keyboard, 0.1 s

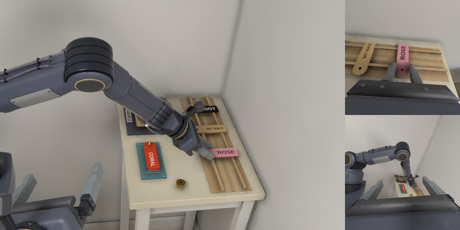R -127 482 445, 11 7 99, 92 -38 -7, 110. L 188 798 886, 73 67 13, 17 0 -99, 35. Base. Camera 825, 6 61 79, 99 -10 0

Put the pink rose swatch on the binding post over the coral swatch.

L> a5 r14 e3 x8
